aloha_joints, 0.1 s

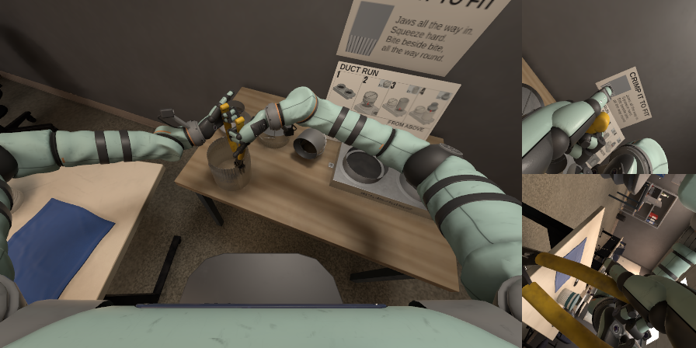R joints 60 33 -57 88 -65 51 23, 469 90 297, 44 82 -35, -87 49 6, 0, tips 58 79 66, 19 36 53, 4 37 48. L joints 66 60 -87 104 54 38 113, 475 45 351, -20 -92 34, -92 30 26, 0, tips 54 -81 66, 19 -32 51, 4 -37 48. Torso joints 288. Base. Head 0 54. Camera 107 1 681, 51 0 -86, 0 -100 0
[1.146, 1.047, -1.515, 1.815, 0.947, 0.670, 1.973, 0.00, 0.054, -0.081, 0.066, 0.019, -0.032, 0.051, 0.004, -0.037, 0.048, 1.053, 0.579, -0.987, 1.543, -1.131, 0.889, 0.402, 0.00, 0.058, 0.079, 0.066, 0.019, 0.036, 0.053, 0.004, 0.037, 0.048, 0.288, 0.000, 0.000, 0.000, 0.001, 0.951]

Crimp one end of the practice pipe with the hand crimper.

[1.140, 1.056, -1.502, 1.825, 0.987, 0.672, 1.992, 0.00, 0.054, -0.081, 0.067, 0.019, -0.035, 0.048, 0.005, -0.041, 0.044, 1.045, 0.595, -0.974, 1.574, -1.129, 0.885, 0.387, 0.00, 0.054, 0.081, 0.067, 0.019, 0.038, 0.049, 0.004, 0.042, 0.045, 0.288, 0.000, 0.000, 0.000, 0.000, 0.951]
